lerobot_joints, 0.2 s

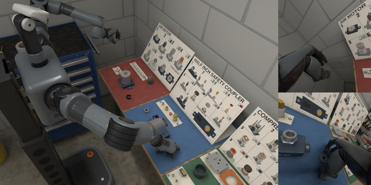R joints 83 94 -121 112 -143 44 -72, 450 -425 822, 0 1 -100, 78 -62 -1, 25, tips 17 18 107, 27 75 109, 6 44 75, -13 40 67. L joints 109 95 -123 113 -144 51 -83, 590 406 1013, 33 17 -93, -81 -45 -37, 26, tips 17 -26 123, 25 -68 124, 6 -68 124, -13 -41 67. Torso joints 673. Base. Camera 28 -845 1861, 36 60 -71, 86 -52 0
{"right_j1.pos": 83.2, "right_j2.pos": 93.7, "right_j3.pos": -121.3, "right_j4.pos": 112.3, "right_j5.pos": -143.0, "right_j6.pos": 44.2, "right_j7.pos": -72.4, "right_grip.pos": 26, "right_thumb_x.pos": 17.2, "right_thumb_y.pos": 18.1, "right_thumb_z.pos": 107.5, "right_index_x.pos": 26.5, "right_index_y.pos": 74.7, "right_index_z.pos": 108.8, "right_middle_x.pos": 5.6, "right_middle_y.pos": 43.8, "right_middle_z.pos": 75.0, "right_ring_x.pos": -13.1, "right_ring_y.pos": 40.3, "right_ring_z.pos": 66.9, "left_j1.pos": 109.3, "left_j2.pos": 95.3, "left_j3.pos": -122.9, "left_j4.pos": 113.0, "left_j5.pos": -144.4, "left_j6.pos": 51.0, "left_j7.pos": -83.4, "left_grip.pos": 27, "left_thumb_x.pos": 16.5, "left_thumb_y.pos": -25.7, "left_thumb_z.pos": 123.4, "left_index_x.pos": 25.5, "left_index_y.pos": -68.5, "left_index_z.pos": 124.1, "left_middle_x.pos": 5.6, "left_middle_y.pos": -68.3, "left_middle_z.pos": 124.4, "left_ring_x.pos": -13.1, "left_ring_y.pos": -40.5, "left_ring_z.pos": 66.7, "t1.pos": 672.5, "forward.pos": 0.0, "left.pos": 0.0, "turn_left.pos": 0.0}

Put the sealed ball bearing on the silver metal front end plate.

{"right_j1.pos": 82.9, "right_j2.pos": 93.3, "right_j3.pos": -121.2, "right_j4.pos": 112.1, "right_j5.pos": -143.3, "right_j6.pos": 44.2, "right_j7.pos": -72.0, "right_grip.pos": 26, "right_thumb_x.pos": 17.3, "right_thumb_y.pos": 18.0, "right_thumb_z.pos": 107.7, "right_index_x.pos": 26.7, "right_index_y.pos": 74.5, "right_index_z.pos": 108.7, "right_middle_x.pos": 5.6, "right_middle_y.pos": 44.1, "right_middle_z.pos": 75.1, "right_ring_x.pos": -13.1, "right_ring_y.pos": 40.3, "right_ring_z.pos": 67.2, "left_j1.pos": 109.3, "left_j2.pos": 95.3, "left_j3.pos": -122.9, "left_j4.pos": 112.9, "left_j5.pos": -144.4, "left_j6.pos": 50.9, "left_j7.pos": -83.4, "left_grip.pos": 27, "left_thumb_x.pos": 16.6, "left_thumb_y.pos": -25.7, "left_thumb_z.pos": 123.4, "left_index_x.pos": 25.9, "left_index_y.pos": -68.4, "left_index_z.pos": 124.2, "left_middle_x.pos": 5.6, "left_middle_y.pos": -68.3, "left_middle_z.pos": 124.5, "left_ring_x.pos": -13.3, "left_ring_y.pos": -40.7, "left_ring_z.pos": 66.0, "t1.pos": 672.5, "forward.pos": 0.0, "left.pos": 0.0, "turn_left.pos": 0.0}
